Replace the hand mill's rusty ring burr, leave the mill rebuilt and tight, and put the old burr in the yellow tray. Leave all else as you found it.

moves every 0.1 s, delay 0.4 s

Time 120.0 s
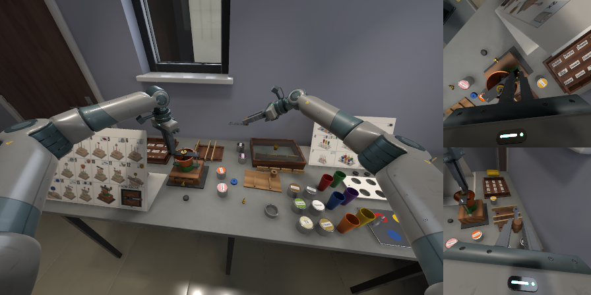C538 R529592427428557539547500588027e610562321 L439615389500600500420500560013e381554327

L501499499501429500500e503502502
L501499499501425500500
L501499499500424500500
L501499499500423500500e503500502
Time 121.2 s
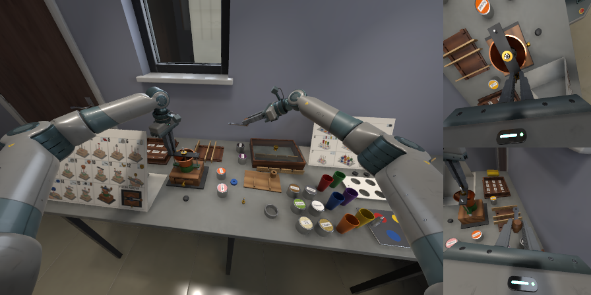C538 R529593427428557539547500588027e609563321 L439616389500600500472500404013e381556327

L500499498500424500500
L500499498500423500500
L500499498500423500500
L500499498500423500500e504501503
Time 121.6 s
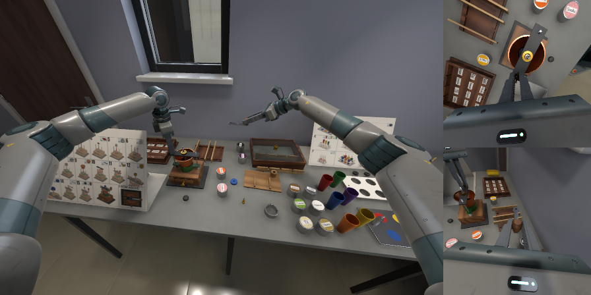C538 R529592427428557539547500588027e609563321 L439615389500600500555500416013e381556326

L501499497500424500500
L501499497500423500500
L501499497500423500500
L501499497500423500500e503501502
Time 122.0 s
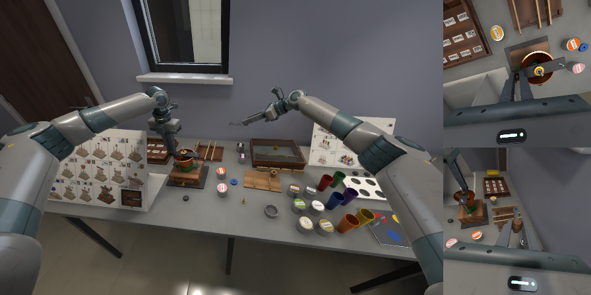C538 R529593427428557539547500588027e609563321 L439615389500600500599500487013e381556326

L501499497500424500500
L501499498500424500500
L501499498500424500500
L501499498500423500500
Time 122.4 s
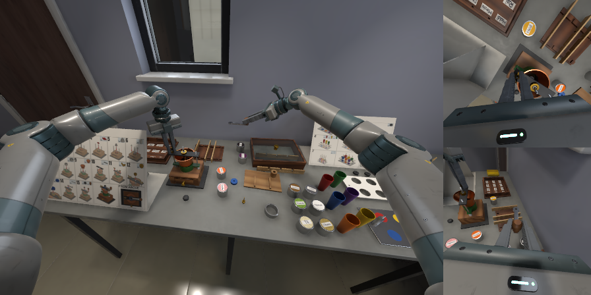C538 R530592427428557539547500588027e610562321 L439614389500600500575500566013e381556326

L501499498500434500500e503501501
L501499498500456500500
hold
hold
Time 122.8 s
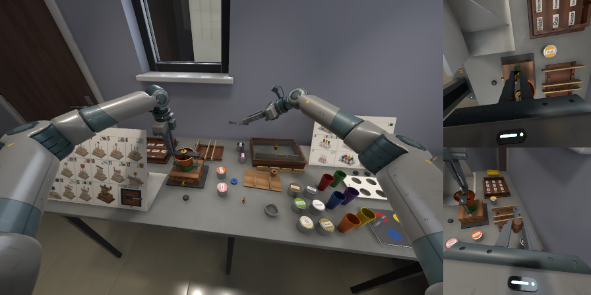C538 R529591427428557539547500588027e610562321 L439614389500600500499500600013e381556327

hold
hold
L501499498500500500525
hold
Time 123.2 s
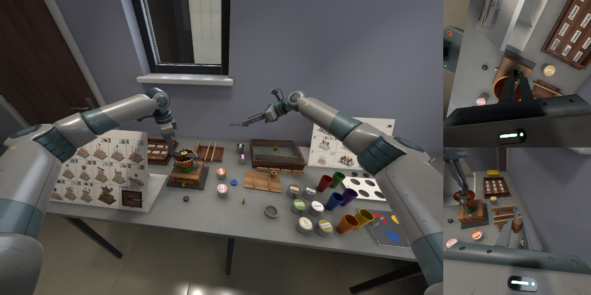C538 R529594427428557539547500588027e610563321 L439616389500600500453500588013e381558327

hold
hold
L500498499500503500500
L501498499500522500500
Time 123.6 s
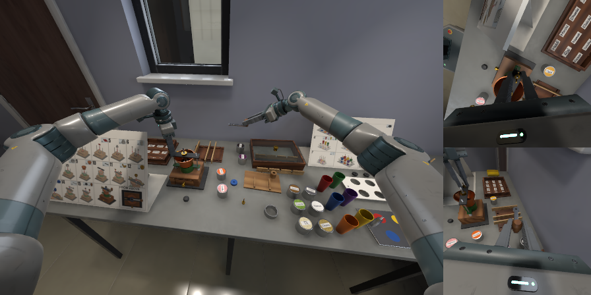C538 R529594427428557539547500588027e609564321 L439616389500600500452500588037e381558327

L501498499500545500500
L501499499500563500500
L500499499500572500500e503499502
L500499499500575500500
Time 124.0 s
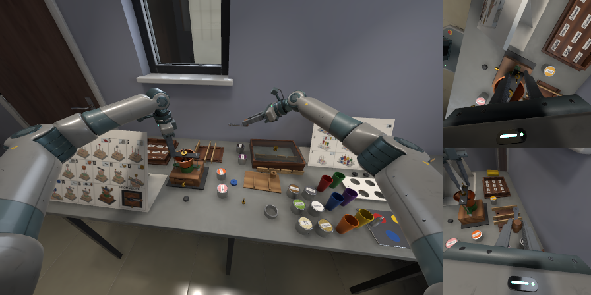C538 R529594427428557539547500588027e609563321 L439616389500600500454500589038e381559327

L500499499500576500500
L501499499500576500500
L501499499500576500500e504498503
L501498499500576500500
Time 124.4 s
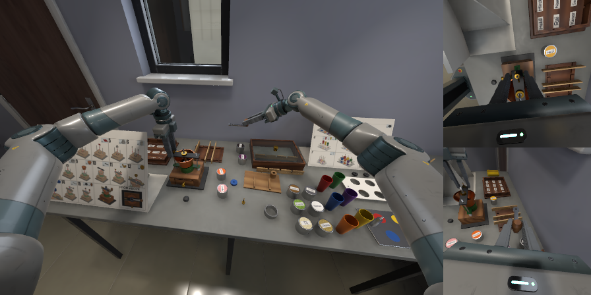C538 R529594427428557539547500588027e609564321 L439617389500600500519500598038e381559327

L500498499500577500500
L500498499500577500500
L500499498500577500500e503499502
L500499498500576500500
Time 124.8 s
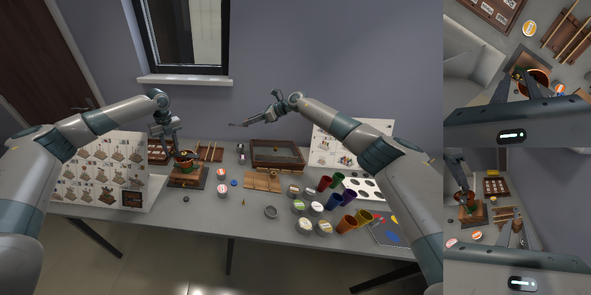C538 R529594427428557539547500588027e609564321 L439617389500600500587500550038e381559327

L501499499500576500500
L500499499500576500500
L501499499500577500500e504499503
L500499499500577500500
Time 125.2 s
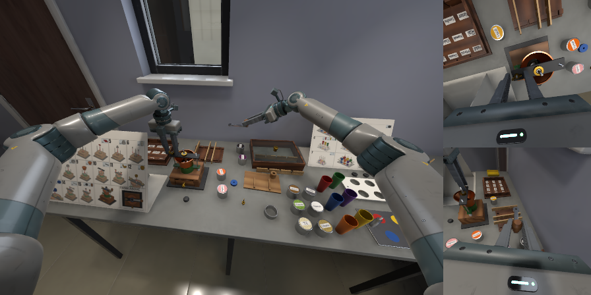C538 R529595427428557539547500588027e609564321 L439617389500600500594500467038e381559327

L501499499501577500500
L500498498501576500500e502496502
L500498498501576500500
L500498498500576500500
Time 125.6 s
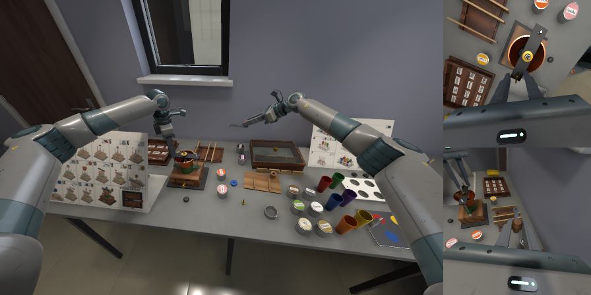C538 R530595427428557539547500588027e609564321 L439617389501600500537499407038e381558327

L500499499500577500500
L501500499500577500500
L500500499500577500500e503498502
L501499499500576500500
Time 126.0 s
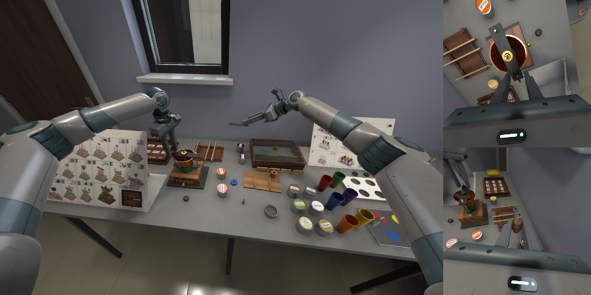C538 R529593427428557539547500588027e609563321 L439616389500600500454500411038e381556327

L500498499500576500500
L501499498500576500500
L500499499500562500500
L501499499500539500500
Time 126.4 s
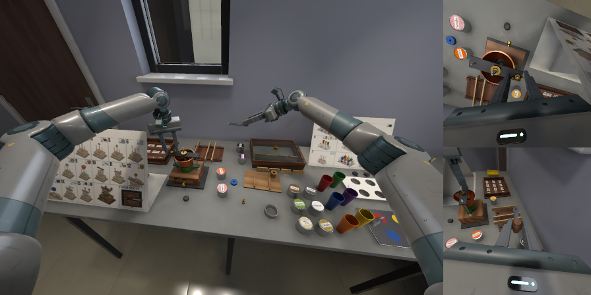C538 R530593427428557539547500588027e609563321 L439616389500600500403500477038e381556327

hold
hold
hold
hold
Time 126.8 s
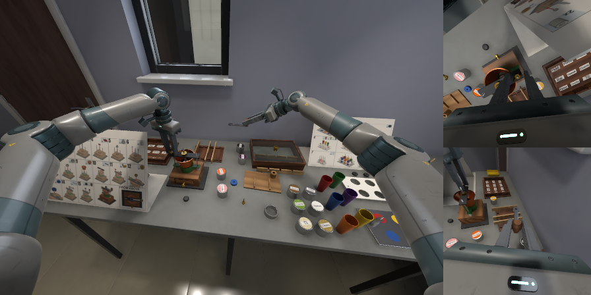C538 R529594427428557539547500588027e609563321 L439616389500600500414500552038e381556327

L500499498500500500462
hold
hold
hold
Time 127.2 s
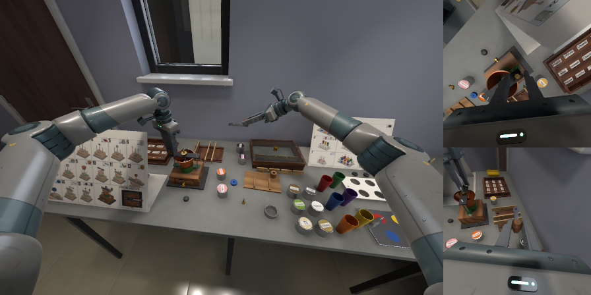C538 R529594427428557539547500588027e609563321 L439616389500600500420500560038e381556327

L501499498500494500500
L501499498500474500500e502500501
L501499498500451500500
L501499498501434500500
Re495503502 L501499498501427500500e502500502
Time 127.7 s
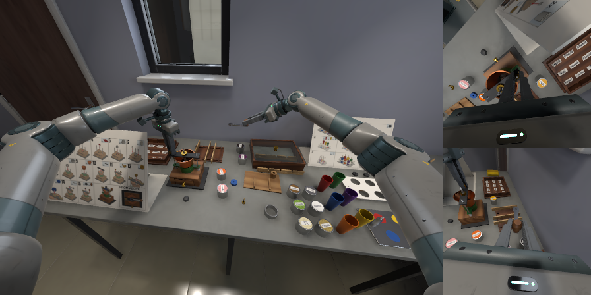C538 R529594427428557539547500588027e610563321 L439616389500600500420500560013e381556327

L501499498501424500500
L501499498501423500500
L501499498500423500500
L501498498500423500500e503501502
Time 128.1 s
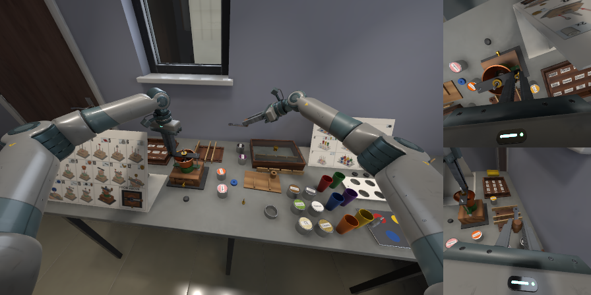C538 R529594427428557539547500588027e610564321 L439616389500600500402500522013e381556327

L501498498500423500500
L501498498500423500500
L501498498500423500500e503500502
L501499498500423500500
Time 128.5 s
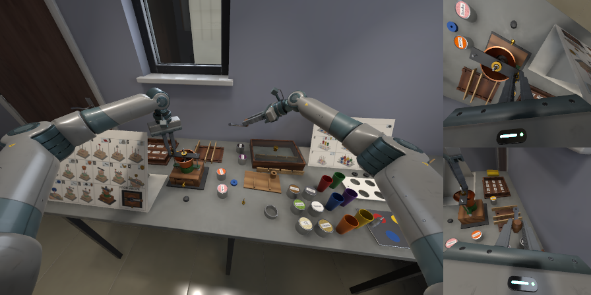C538 R530594427428557539547500588027e609564321 L439617389500600500419500441013e381557327

L501499498500423500500
L501499498500423500500
L501498498500423500500e504501503
L501498498500423500500
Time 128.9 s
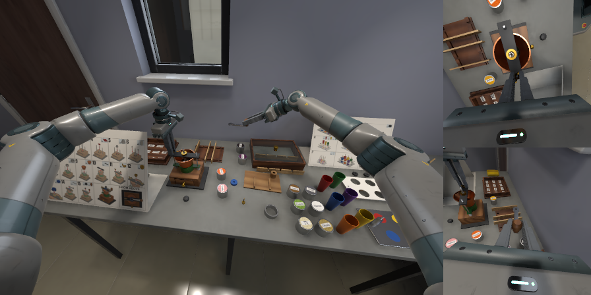C538 R529594427428557539547500588027e609564321 L439616389500600500491500400013e381556327

L501498498500423500500
L501499498500423500500
L501499498500423500500e504500503
L501499498500423500500
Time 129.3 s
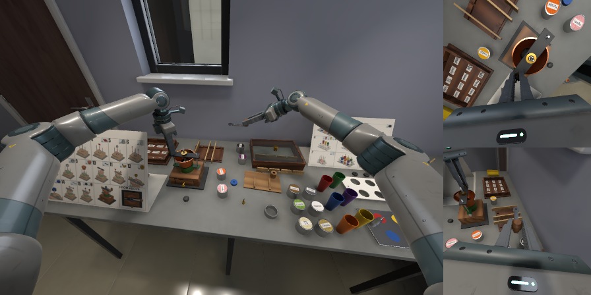C538 R529594427428557539547500588027e609564321 L439616389500600500569500428013e381557327

L501499498500423500500
L501498498500423500500
L501498498500423500500
L501498498500423500500e505503503
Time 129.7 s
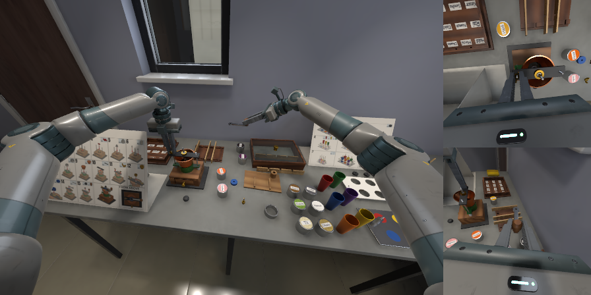C538 R529593427428557539547500588027e609564321 L439616389500600500600500506013e381557327

L501498498500424500500
L501498498500424500500e504500503
L501499498500425500500
L501499498500442500500
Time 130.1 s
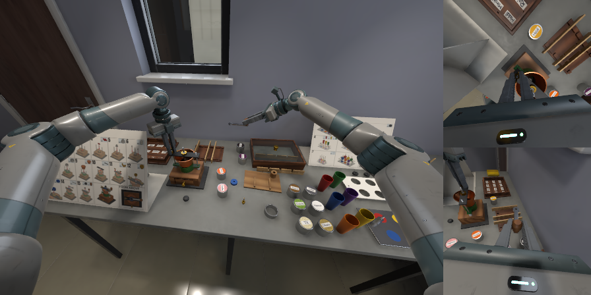C538 R530593427428557539547500588027e609563321 L439615389500600500561500579013e381557327

hold
L501499498500485500500
hold
hold
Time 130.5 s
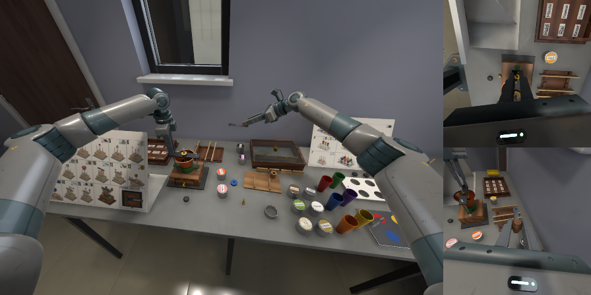C538 R529594427428557539547500588027e610564321 L439616389500600500481500598013e381558327

hold
hold
L501499498500501500525
hold
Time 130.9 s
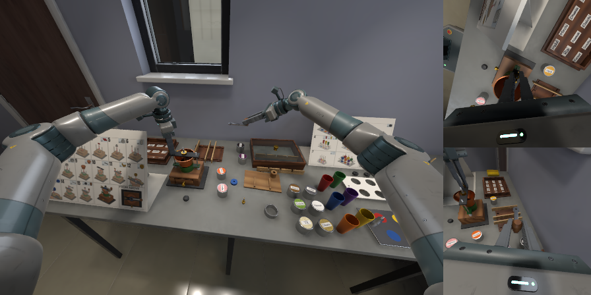C538 R530593427428557539547500588027e609563321 L439615389500600500452500588013e381558327

hold
hold
L500499499500509500500
L500499499500531500500
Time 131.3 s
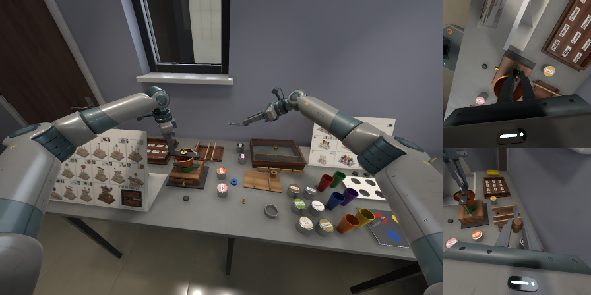C538 R529593427428557539547500588027e609563321 L439615389500600500452500588034e381558327

L500498499500553500500
L501498499500567500500
L501498499500573500500e504497503
L501499499500575500500
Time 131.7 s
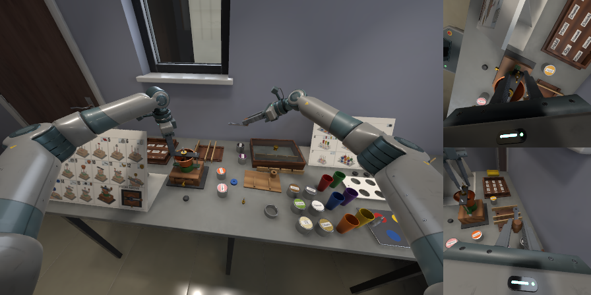C538 R529593427428557539547500588027e609563321 L439615389500600500457500590038e381558327

L500499499500576500500
L500499499500577500500
L500498499500577500500e503497502
L500499499500577500500
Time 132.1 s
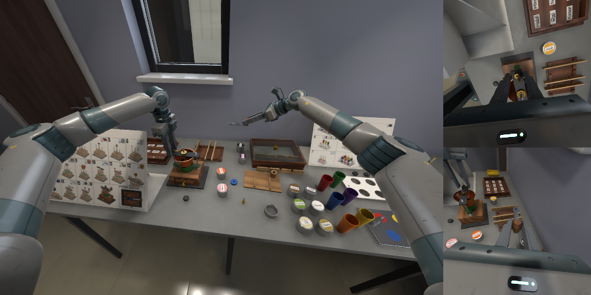C538 R529593427428557539547500588027e609563321 L439615389500600500527500596038e381558327

L500498499500576500500
L500499499500576500500
L500499499500576500500
L501499499500577500500e503498502
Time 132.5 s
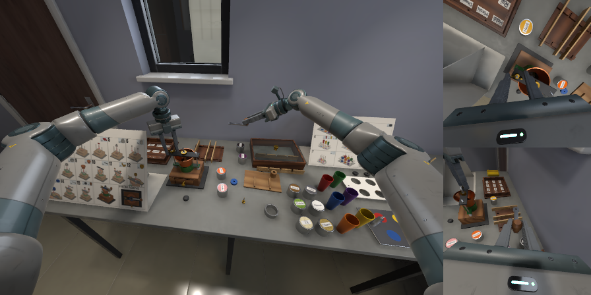C538 R529593427428557539547500588027e609563321 L439615389500600500591500542038e381557327

L501499498501577500500
L501498498501577500500
L500498498500576500500
L500499499500576500500e503498502
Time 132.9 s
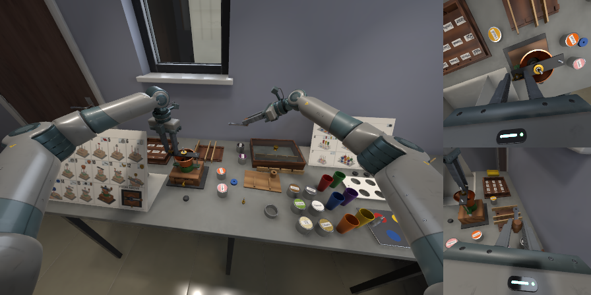C538 R529593427428557539547500588027e609563321 L439615389500600499591499459038e381557327

L500499499500576500500
L501499499500577500500
L500499498500577500500
L501499498500577500500
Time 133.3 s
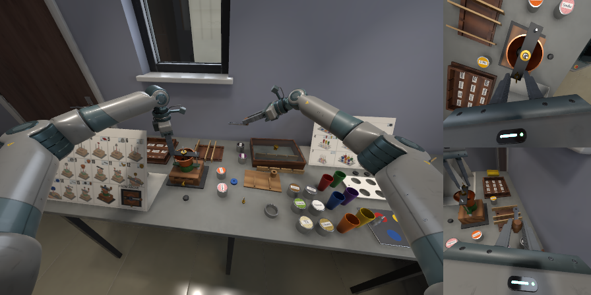C538 R529592427428557539547500588027e609563321 L439614389500600500529500404038e381556327

L500499499501576500500e502498502
L501499499501576500500
L500498499500576500500
L500499499500576500500
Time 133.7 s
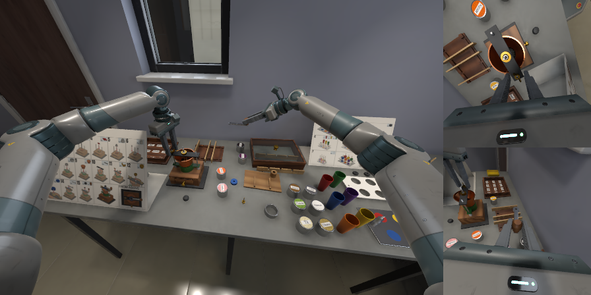C538 R529592427428557539547500588027e609563321 L439615389500600499446500416038e381556327

L500498499500577500500e503499502
L500499499500573500500
L500499498500553500500
hold
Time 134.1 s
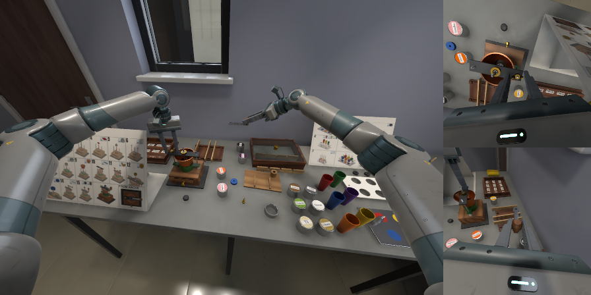C538 R529592427428557539547500588027e609563321 L439614389500600500401500485038e381555327

L501499499500512500500
hold
hold
hold
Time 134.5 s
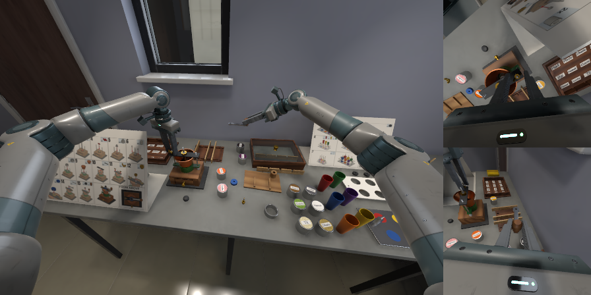C538 R529593427428557539547500588027e609563321 L439615389500600500416500555038e381555327

hold
L500499498500500500462
hold
hold
L501499498
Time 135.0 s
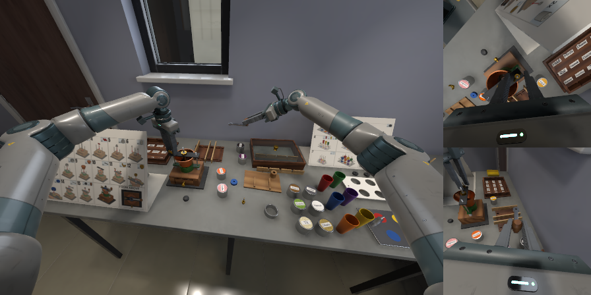C538 R529593427428557539547500588027e609563321 L439615389500600500420500560038e381555327

L501499498500487500500
L501499498500464500500
L501499498500443500500e502501501
L501499498500430500500
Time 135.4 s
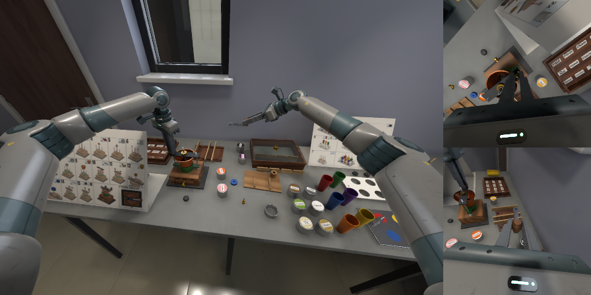C538 R529593427428557539547500588027e609563321 L439615389500600500420500560013e381555327

L501499498500425500500
L501499498500424500500
Re495501503 L501499498501423500500e503501502
L501499498501423500500
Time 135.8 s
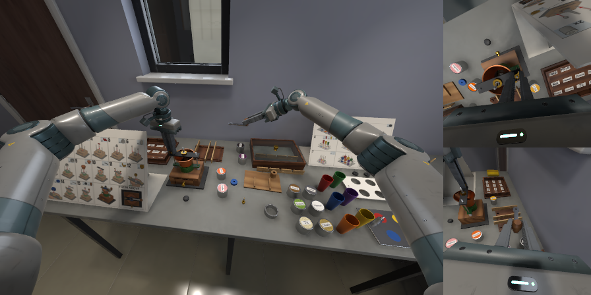C538 R529593427428557539547500588027e609563321 L439615389500600500403500524013e381556327

L501499498501423500500
L501499498500423500500e503501502
L502499498500423500500
L502499498500423500500
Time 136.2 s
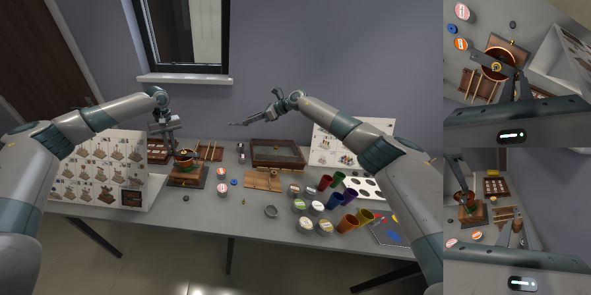C538 R530593427428557539547500588027e609563321 L439615389500600500418500443013e381556327

L502499498500423500500
L502499499500423500500e503500502
L502499499500423500500
L502499499500423500500
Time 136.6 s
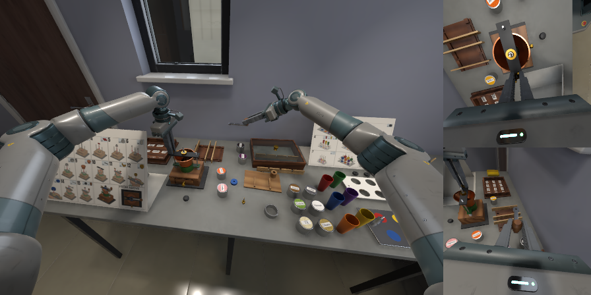C538 R529593427428557539547500588027e609563321 L439615389500600500489500401013e381556327

L502499499500423500500
L501499499500423500500
L501499499500423500500e503501502
L501499499500423500500
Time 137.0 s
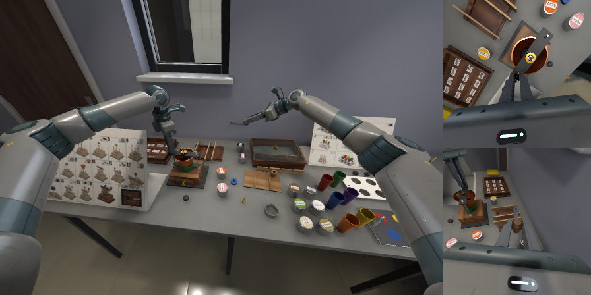C538 R530592427428557539547500588027e609563321 L439614389500600500568500426013e381555327

L501499499500423500500
L501499499500423500500
L501499499500423500500e504500503
L501499499500423500500
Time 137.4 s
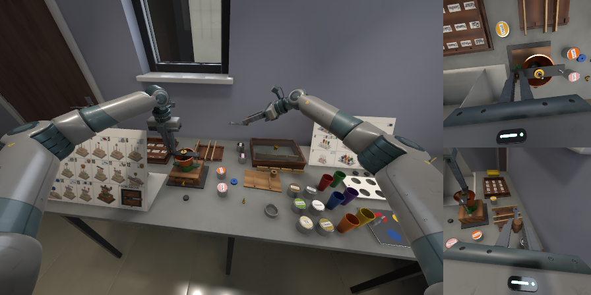C538 R529592427428557539547500588027e609563321 L439614389500600500600500503013e381556327

L501499499500423500500
L501499499500424501500
L501499499500424501500
L501499499500431500500e503500502
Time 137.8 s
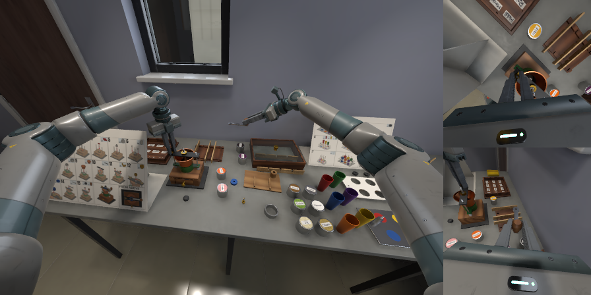C538 R529593427428557539547500588027e609563321 L439615389500600500563500578013e381557327

L501499499500452500500
L501499498500474500500
hold
hold
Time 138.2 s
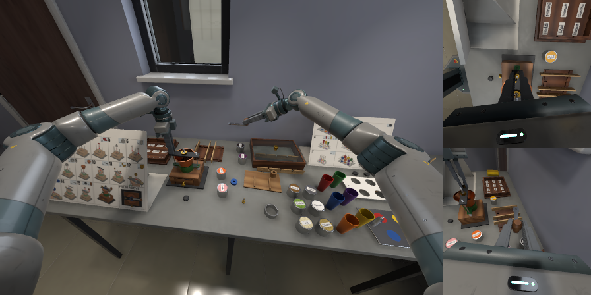C538 R530593427428557539547500588027e609563321 L439615389500600500483500598013e381558327

hold
hold
L501499498500500500525
hold
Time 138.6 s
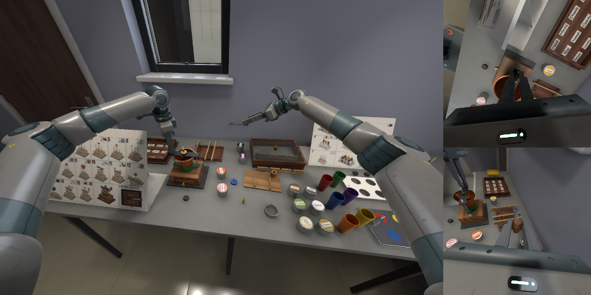C538 R529593427428557539547500588027e609563321 L439614389500600500453500588013e381557327

L500499499
hold
L500499499500501500500
L500499499500517500500
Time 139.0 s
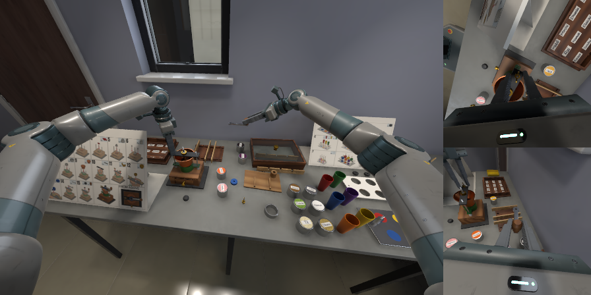C538 R529592427428557539547500588027e609563321 L439614389500600500452500588038e381557327

L500498499500540500500
L500498499500560500500
L500499499500571500500
L501499498500575500500e503498502
L500499498500576500500
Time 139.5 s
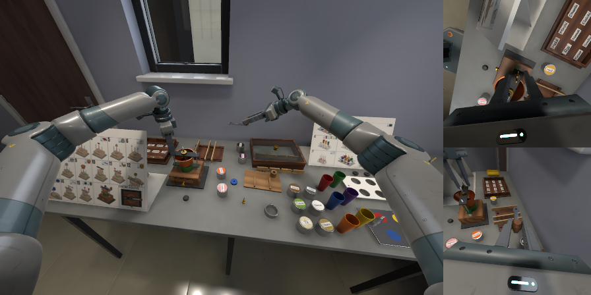C538 R530592427428557539547500588027e609563321 L439615389500600500460500592038e381557327

L500499498500577500500
L500499499500577500500
L500499499500577500500e503498502
L500499499500576500500
